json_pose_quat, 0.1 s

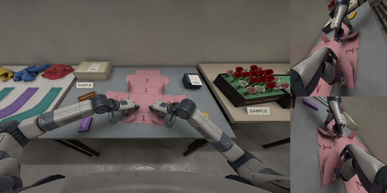R 443 -64 17, 11 13 -99, 62 77 17, 27, tips 16 18 107, 16 76 108, 6 44 74, -10 40 66, -21 39 60. L 452 80 17, 8 -15 -99, -50 85 -17, 28, tips 16 -17 107, 16 -77 107, 6 -44 74, -10 -40 66, -22 -39 59. Base. Head 0 50. Camera 127 0 563, 65 0 -76, 0 -100 0
{"right": {"position": [0.443, -0.064, 0.017], "rotation": [0.027, 0.333, 0.939, 0.081], "gripper": 0.027, "thumb": [0.016, 0.018, 0.107], "index": [0.016, 0.076, 0.108], "middle": [0.006, 0.044, 0.074], "ring": [-0.010, 0.040, 0.066], "little": [-0.021, 0.039, 0.060]}, "left": {"position": [0.452, 0.080, 0.017], "rotation": [0.020, -0.262, 0.961, -0.083], "gripper": 0.028, "thumb": [0.016, -0.017, 0.107], "index": [0.016, -0.077, 0.107], "middle": [0.006, -0.044, 0.074], "ring": [-0.010, -0.040, 0.066], "little": [-0.022, -0.039, 0.059]}, "base": [0.000, 0.000, 0.000], "head": [0.001, 0.869]}

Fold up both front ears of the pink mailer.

{"right": {"position": [0.444, -0.077, 0.044], "rotation": [0.027, 0.324, 0.942, 0.082], "index": [0.016, 0.076, 0.107], "middle": [0.006, 0.044, 0.075], "ring": [-0.010, 0.040, 0.067]}, "left": {"position": [0.455, 0.093, 0.044], "rotation": [0.020, -0.254, 0.964, -0.083], "index": [0.016, -0.076, 0.107], "little": [-0.021, -0.039, 0.059]}, "head": [-0.002, 0.869]}
